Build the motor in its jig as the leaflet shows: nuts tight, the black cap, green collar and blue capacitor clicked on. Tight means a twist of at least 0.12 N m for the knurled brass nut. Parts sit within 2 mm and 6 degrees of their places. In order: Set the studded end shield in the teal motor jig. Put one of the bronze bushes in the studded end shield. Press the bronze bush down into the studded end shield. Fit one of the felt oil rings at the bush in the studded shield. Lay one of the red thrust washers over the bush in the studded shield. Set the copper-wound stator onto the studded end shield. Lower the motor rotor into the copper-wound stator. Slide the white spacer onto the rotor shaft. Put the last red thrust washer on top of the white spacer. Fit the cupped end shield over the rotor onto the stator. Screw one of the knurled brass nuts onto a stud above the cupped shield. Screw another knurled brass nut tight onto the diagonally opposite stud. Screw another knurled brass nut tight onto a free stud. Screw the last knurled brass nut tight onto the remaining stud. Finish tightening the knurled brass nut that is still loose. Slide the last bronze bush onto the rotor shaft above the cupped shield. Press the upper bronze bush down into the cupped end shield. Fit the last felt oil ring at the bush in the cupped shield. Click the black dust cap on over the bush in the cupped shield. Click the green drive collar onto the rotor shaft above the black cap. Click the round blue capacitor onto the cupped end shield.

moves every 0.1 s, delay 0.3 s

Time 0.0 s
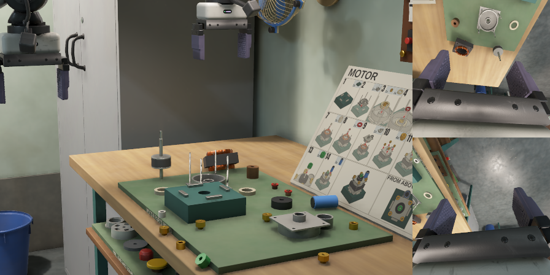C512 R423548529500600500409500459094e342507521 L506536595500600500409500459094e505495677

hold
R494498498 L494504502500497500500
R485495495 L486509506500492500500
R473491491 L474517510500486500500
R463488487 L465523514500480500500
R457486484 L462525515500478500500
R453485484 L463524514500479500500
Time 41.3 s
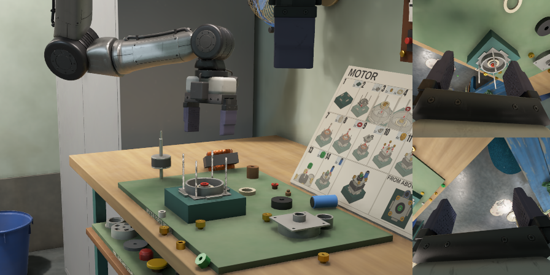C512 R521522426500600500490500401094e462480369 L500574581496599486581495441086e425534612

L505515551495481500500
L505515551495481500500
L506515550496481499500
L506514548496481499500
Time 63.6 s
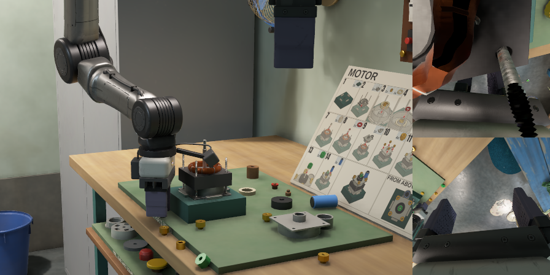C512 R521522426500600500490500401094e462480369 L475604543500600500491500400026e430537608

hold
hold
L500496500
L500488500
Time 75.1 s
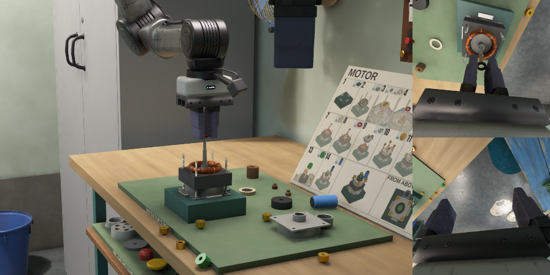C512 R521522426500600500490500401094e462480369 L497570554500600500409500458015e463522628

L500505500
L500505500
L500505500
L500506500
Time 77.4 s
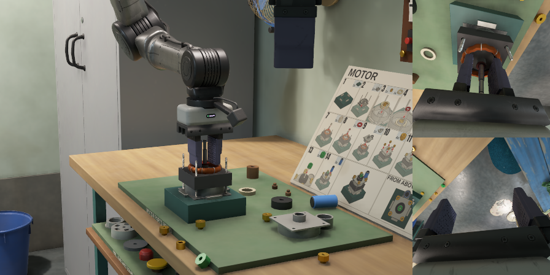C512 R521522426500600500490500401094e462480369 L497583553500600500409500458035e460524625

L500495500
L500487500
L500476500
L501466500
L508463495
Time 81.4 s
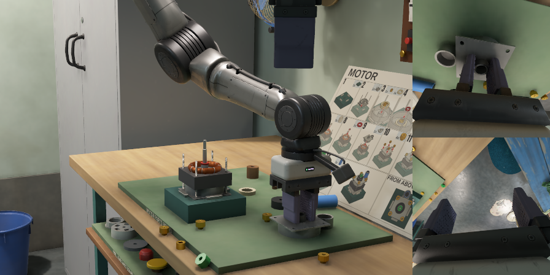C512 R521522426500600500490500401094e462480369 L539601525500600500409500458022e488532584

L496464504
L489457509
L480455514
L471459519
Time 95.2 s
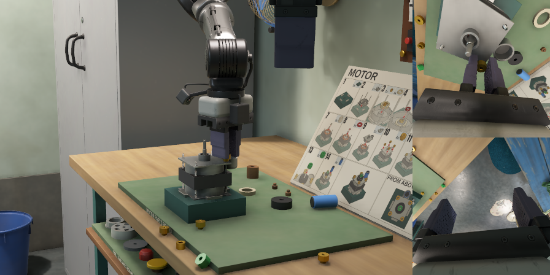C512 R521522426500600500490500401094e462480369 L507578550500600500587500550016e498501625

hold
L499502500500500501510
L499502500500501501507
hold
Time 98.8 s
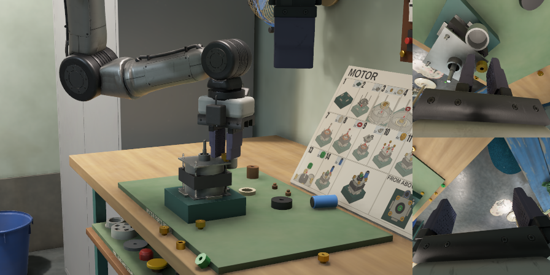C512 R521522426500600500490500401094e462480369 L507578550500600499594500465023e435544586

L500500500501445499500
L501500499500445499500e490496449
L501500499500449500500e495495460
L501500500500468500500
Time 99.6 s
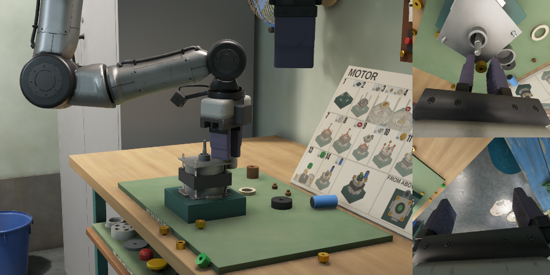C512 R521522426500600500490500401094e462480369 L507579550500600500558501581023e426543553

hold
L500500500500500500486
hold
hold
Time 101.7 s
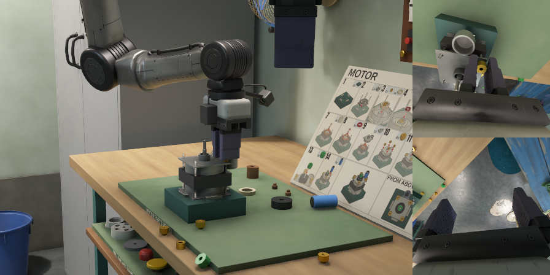C512 R521522426500600500490500401094e462480369 L508579549501600500527500404016e451537608

L499500501501556500500
L499500501501555500500
L499500501500556500500
L499500501500556500500
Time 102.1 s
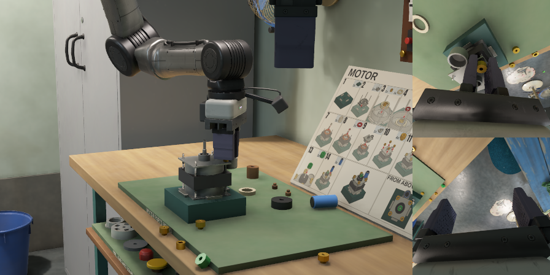C512 R521522426500600500490500401094e462480369 L507579549500600500457500410016e459531616

L499500501501556500500
L499500501501556500500
L499500501501556500500
L500500501500556500500
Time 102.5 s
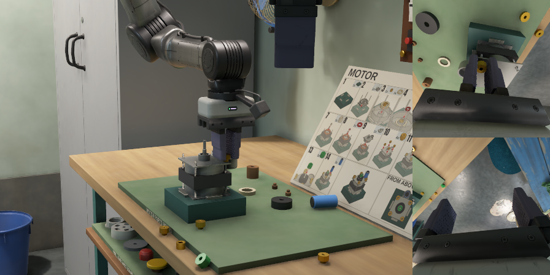C512 R521522426500600500490500401094e462480369 L507579549500600499402500478016e472522623

L500500501500556500500
L500500501500556500500
L500500501501556500500
L500500501501556500500
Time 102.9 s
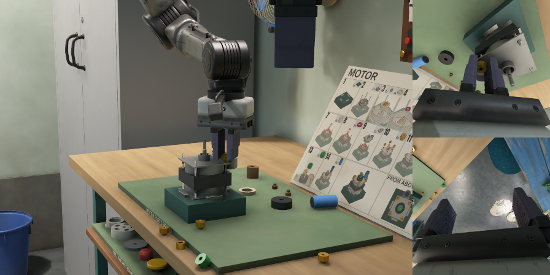C512 R521522426500600500490500401094e462480369 L507579549500600500417500556016e481515625

L500500501500556500500
L500500500500556500500
L500500500500556500500
L500500500500556500500
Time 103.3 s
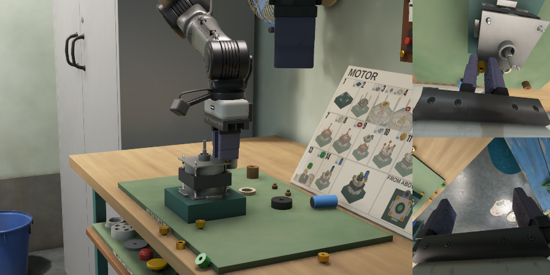C512 R521522426500600500490500401094e462480369 L507579549500600500474500596016e487511626

L500500500500556500500
L500500500500556500500
L499500500500552500500
L499500500500533500500
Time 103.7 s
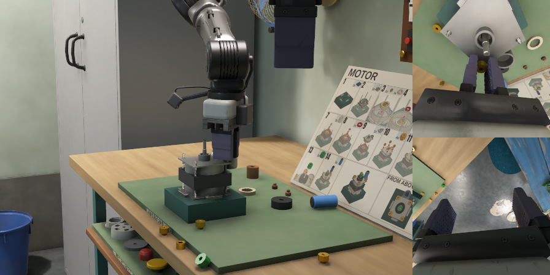C512 R521522426500600500490500401094e462480369 L507579549500600500552500585016e494505625

L499500500500513500500
hold
hold
L499500500500500500510
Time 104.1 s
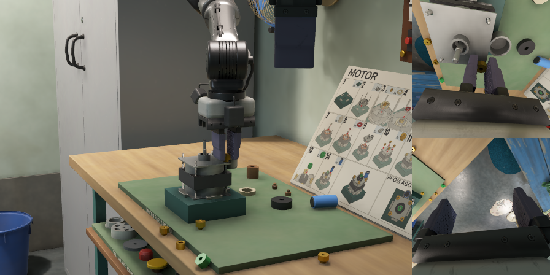C512 R521522426500600500490500401094e462480369 L507579549500600500595500531016e500499624

L499500500500500500507
hold
L499500500500496500500
L500500500500477500500
L501499499500456500500
L500500500500445500500
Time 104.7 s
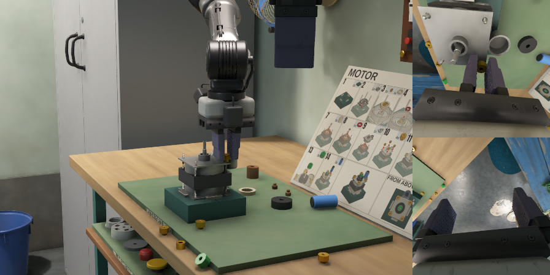C512 R521522426500600500490500401094e462480369 L507579550500600500595500530018e500499624

L500500500500443500500
L500500500500443500500
L500500500500444500500
L500500500501444500500
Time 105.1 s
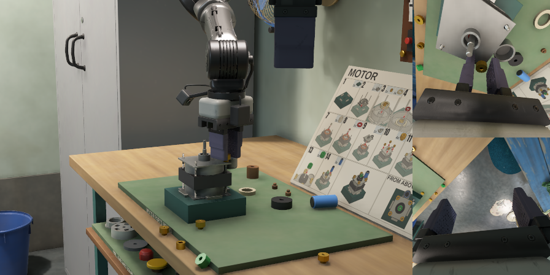C512 R521522426500600500490500401094e462480369 L507579549500600500559500580023e494505625

L500500500501443500500
L500500500500443500500
L500501500500444499500
L500501500500444500500
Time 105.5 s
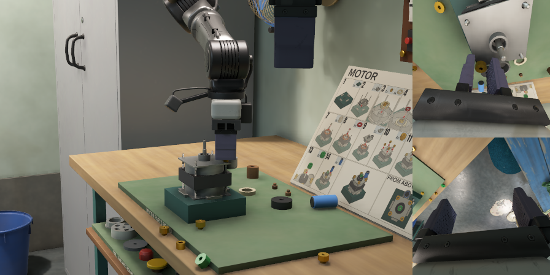C512 R521522426500600500490500401094e462480369 L507579550500600500491500600023e489509626

L500500499500444500500
L500500500500443500500
L500500500500444500500
L500500500500444500500
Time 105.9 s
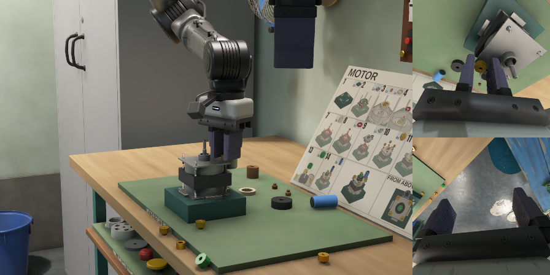C512 R521522426500600500490500401094e462480369 L507579549500600500421500561023e481515625

L500500500500444500500
L500500500500443500500
L500500500500443500500
L500500500501443500500
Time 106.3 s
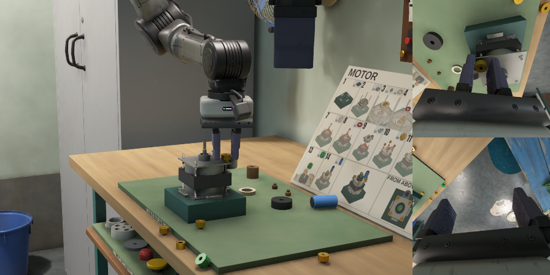C512 R521522426500600500490500401094e462480369 L507579550500600500401500484023e473522623

L500500500501444500500e471520480
L500500499500444500500
L499501499500444500500
L500500500500444500500
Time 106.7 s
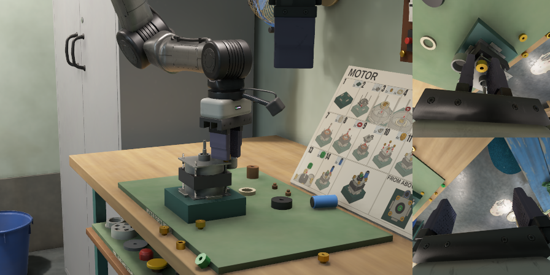C512 R521522426500600500490500401094e462480369 L507579550500600500446500416023e462529618

L500500500500443500500
L500500500500444500500
L500500500501444500500
L501500500501444500500e475511461
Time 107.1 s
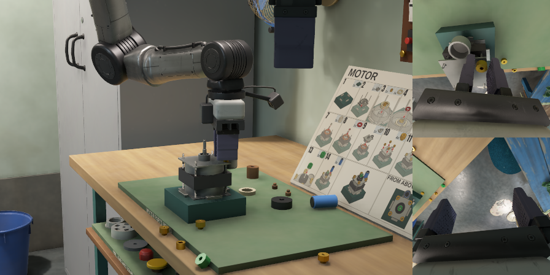C512 R521522426500600500490500401094e462480369 L507579550500600500535500406023e447539604

L501500499501444499500
L500500500500444499500
L499500500500444500500e480505453
L500500500500444500500
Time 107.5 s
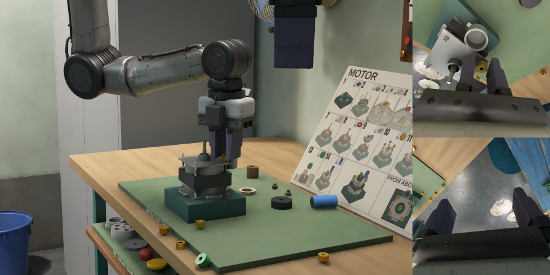C512 R521522426500600500490500401094e462480369 L507579550500600500592500462023e436544587

L501500499501444500500
L501500499501444500500e490496448
L500500499500448500500
L500499501500467499500
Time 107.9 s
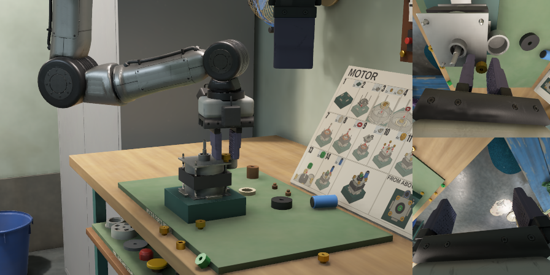C512 R521522426500600500490500401094e462480369 L507579550500600500591500542023e428545565

hold
L501500500501498500500
hold
hold
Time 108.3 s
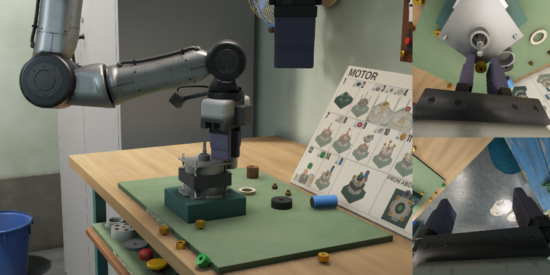C512 R521522426500600500490500401094e462480369 L507579549500600499552501586023e426543552

hold
hold
L500500500500501500486
L500500500
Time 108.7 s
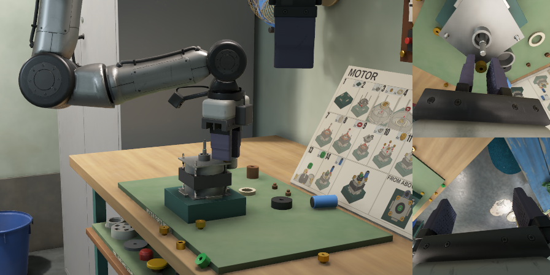C512 R521522426500600500490500401094e462480369 L507579549500600500550500587023e426543551

hold
L500500500500504500500
L500499500500523499500e502505525
L500499500500544500500
L500500502500554500500e510505553
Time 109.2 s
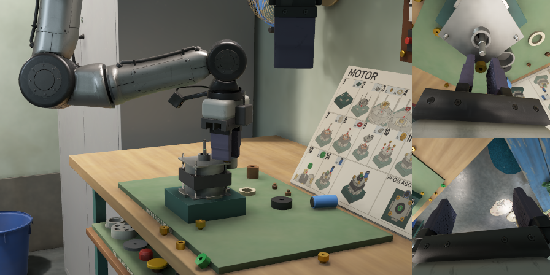C512 R521522426500600500490500401094e462480369 L507579549500600500551500586023e426543552

L501501500499556500500
L500501500500556500500
L500501500500556500500e519497551
L500501500500556500500
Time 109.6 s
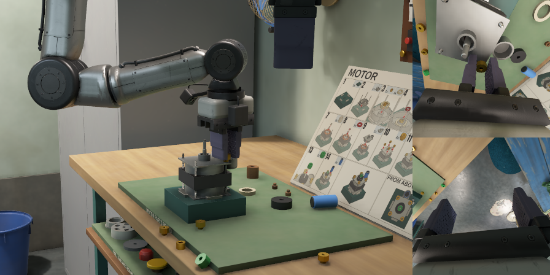C512 R521522426500600500490500401094e462480369 L507579550500600500592500540017e430545572

L500501500500556500500
L500501500500557500500
L499501500500557500500e529486541
L499501500501556500500
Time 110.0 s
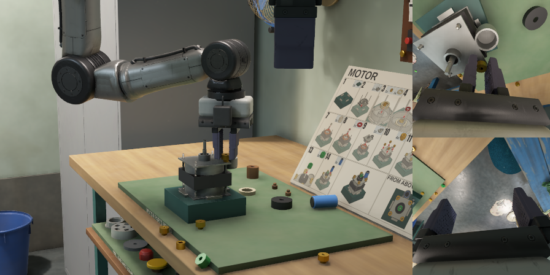C512 R521522426500600500490500401094e462480369 L507579549500600500592500460017e438543592

L499501500501556500500
L499501500500557500500
L499501501500556501500
L499501501501556501500
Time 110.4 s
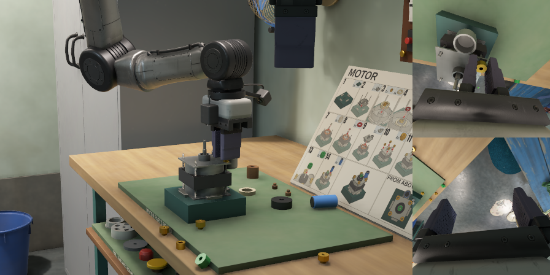C512 R521522426500600500490500401094e462480369 L508579549501600500543500410017e447539605

L499501501501556500500
L499501501501556500500
L499501501501556500500
L499501501500556500500
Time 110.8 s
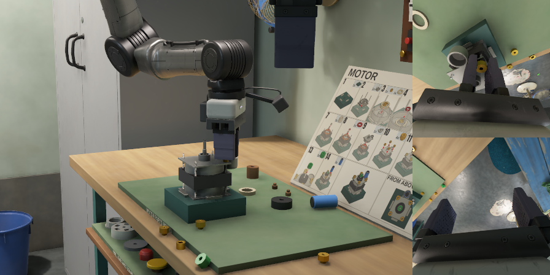C512 R521522426500600500490500401094e462480369 L508579549500600500463500407017e459531615

L499501501500556500500
L499501501501557500500
L499501501501557500500
L499501501500556500500
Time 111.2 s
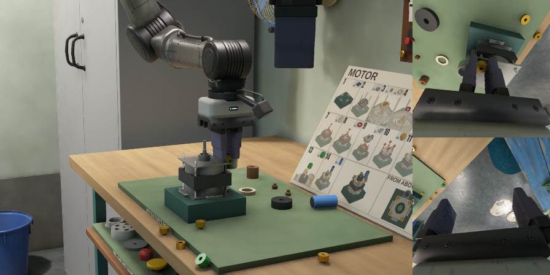C512 R521522426500600500490500401094e462480369 L508579549500600500407500464017e470524622

L500501501500556500500
L500501501500556500500
L500501501500556500500
L500501501500557499500
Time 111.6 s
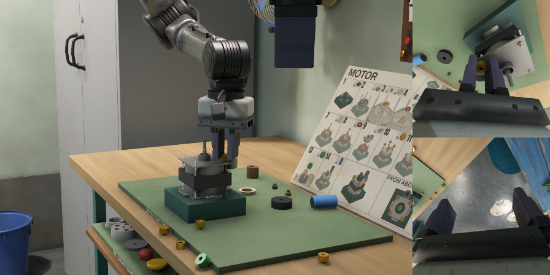C512 R521522426500600500490500401094e462480369 L507579549500600500415500553017e481515625

L500501501500556499500
L500501501500556500500
L500501500501556500500
L500501500500557500500
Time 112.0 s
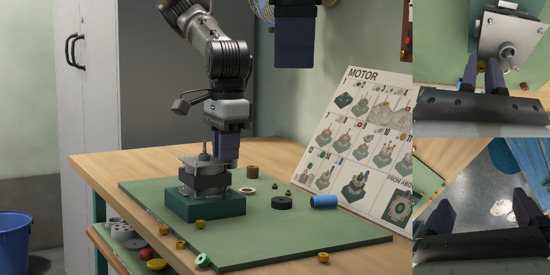C512 R521522426500600500490500401094e462480369 L507579549500600500471500596017e487511626

L500501500500557500500
L500501500500556500500
L500501500500553500500
L500501500500534500500
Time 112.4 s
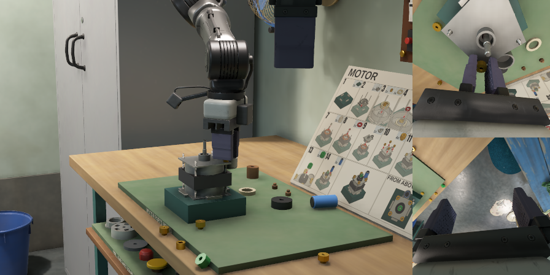C512 R521522426500600500490500401094e462480369 L507579550500600500559500581017e496503625

hold
hold
hold
L499501500500500500510
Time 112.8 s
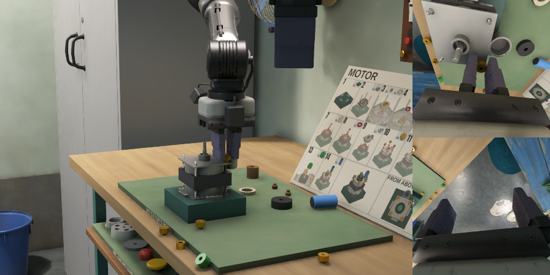C512 R521522426500600500490500401094e462480369 L507579550500600500594500533017e500499624

L499501500500500500506
hold
hold
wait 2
L501495498
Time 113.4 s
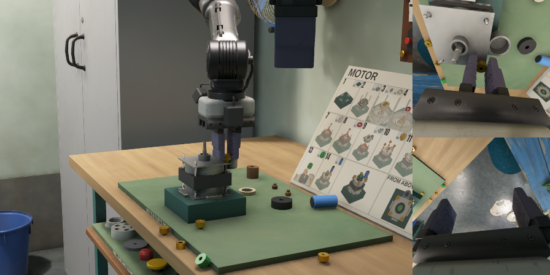C512 R521522426500600500490500401094e462480369 L507579550500600500595500532019e500499624

L500486498
L498482495500492499500
L495484489500479500500
L491491484500467500500
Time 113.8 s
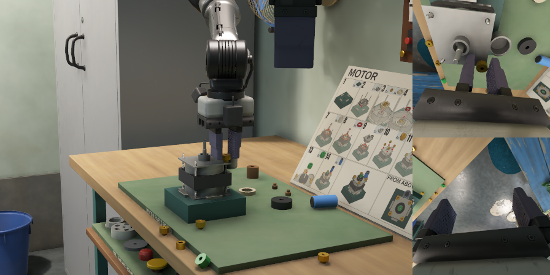C512 R521522426500600500490500401094e462480369 L507578549500600500595500533023e500499624

L490497482500458500500
L490501482500454500500
L491503482500453500500
L491504483500453500500
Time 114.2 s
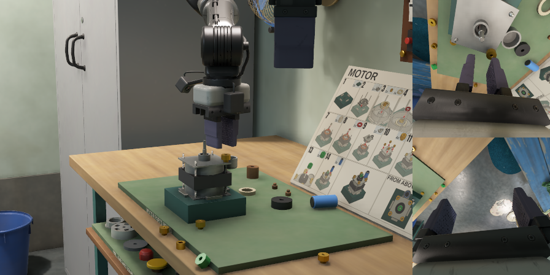C512 R521522426500600500490500401094e462480369 L505572545500600500578500563023e500501623

L491505483500453500500
L491507484500453500500
L492509485500452500500
L493512487500452500500
